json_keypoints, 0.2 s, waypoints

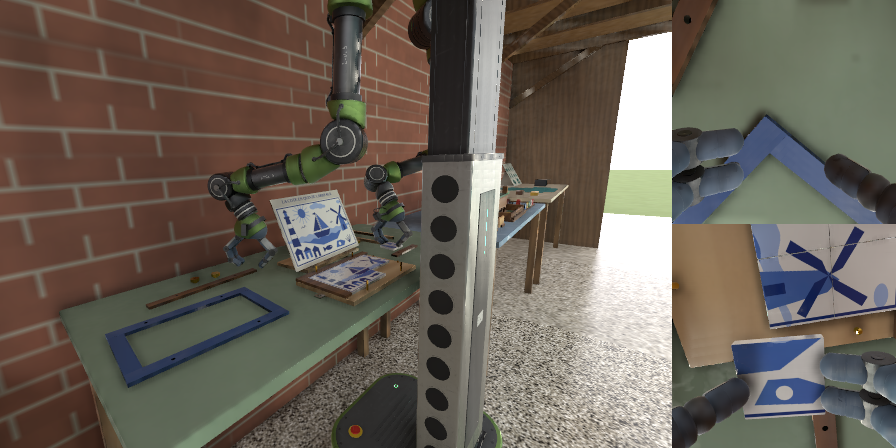R 134 -64 68, 3 -1 -100, 100 -6 3, 42, tips 0 -30 129, 12 30 131, -12 30 131. L 340 356 72, 10 5 -99, -85 -51 -11, 48, tips 0 33 129, 12 -32 131, -12 -32 130. Base. Camera -388 800 358, 65 -73 -21, -75 -66 -3
{"right": {"points": [130.7, -62.5, 188.1, 103.3, -62.1, 67.2, 165.2, -65.7, 69.1], "thumb": [0.0, -29.5, 128.8], "index": [11.5, 29.7, 131.0], "middle": [-11.5, 29.6, 130.8]}, "left": {"points": [328.5, 349.6, 191.1, 311.2, 338.2, 68.1, 369.4, 372.9, 75.6], "thumb": [0.0, 33.2, 129.3], "index": [11.5, -32.3, 131.1], "middle": [-11.5, -31.7, 130.4]}, "base": [0.0, 0.0, 0.000]}

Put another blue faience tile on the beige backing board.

{"right": {"points": [115.3, -30.0, 191.9, 96.8, -21.7, 71.2, 138.9, -43.7, 72.6], "thumb": [0.0, -10.5, 118.8], "index": [11.5, 15.2, 125.5], "middle": [-11.5, 15.1, 125.3]}, "left": {"points": [328.7, 349.5, 191.2, 311.4, 338.1, 68.2, 369.4, 372.7, 75.6], "thumb": [0.0, 32.5, 129.6], "index": [11.5, -32.9, 131.6], "middle": [-11.5, -31.8, 130.3]}, "base": [0.0, 0.1, 0.000]}
